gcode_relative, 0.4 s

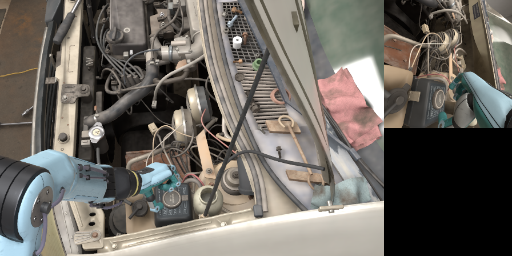R 544 400 817, 45 -29 -84, 55 83 1, 38, tips 15 11 114, 15 83 115, 6 44 74, -10 40 66, -21 39 60. Camera 578 -92 2007, 3 50 -87, 100 -7 -1

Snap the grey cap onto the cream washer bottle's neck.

G91 G1 X11.5 Y-4.0 Z-11.4 A-0.5 B-0.1 C0.0 S37.9
